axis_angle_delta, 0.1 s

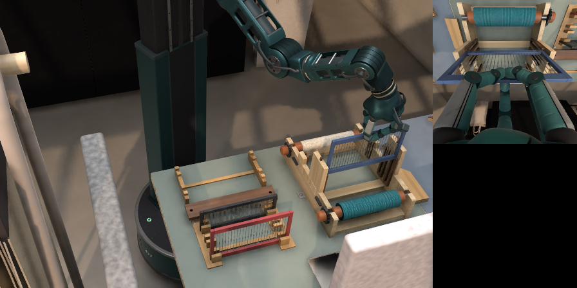R 644 80 268, -6 1 -100, -81 -58 5, 3, tips 0 -7 151, 6 3 151, -14 8 153. Base. Camera 1128 -937 1238, -53 49 -70, 67 75 2

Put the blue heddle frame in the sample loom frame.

position: -0.1 0.0 -2.7; gripper: 0.1; thumb: 0.0 1.2 -0.8; index: -1.8 -1.0 -1.2; middle: 2.0 -1.2 -1.2
base: 0.0 0.0 0.0
